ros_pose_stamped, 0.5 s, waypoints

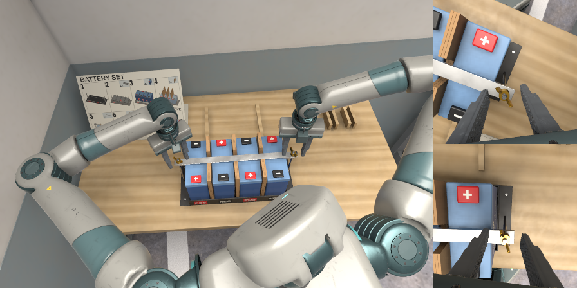R 461 -222 192, 0 0 -100, -29 -96 0, 53. L 532 176 191, 0 0 -100, -34 94 0, 53. Base. Camera -12 106 1072, 55 -7 -84, -22 -97 -6
right_pose: {position: {x: 0.4615, y: -0.2222, z: 0.1924}, orientation: {x: 0.989, y: -0.146, z: 0.000, w: 0.000}}
right_gripper: {position: 0.0534}
left_pose: {position: {x: 0.5322, y: 0.1761, z: 0.1910}, orientation: {x: 0.172, y: -0.985, z: -0.001, w: 0.000}}
left_gripper: {position: 0.0534}
base: {forward: 0.0000, left: 0.0000, turn_left: 0.000}

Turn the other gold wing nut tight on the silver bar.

right_pose: {position: {x: 0.4608, y: -0.2271, z: 0.2518}, orientation: {x: 0.991, y: -0.133, z: 0.000, w: 0.000}}
left_pose: {position: {x: 0.5341, y: 0.1809, z: 0.2509}, orientation: {x: 0.183, y: -0.983, z: -0.004, w: 0.000}}
base: {forward: 0.0002, left: 0.0000, turn_left: 0.000}
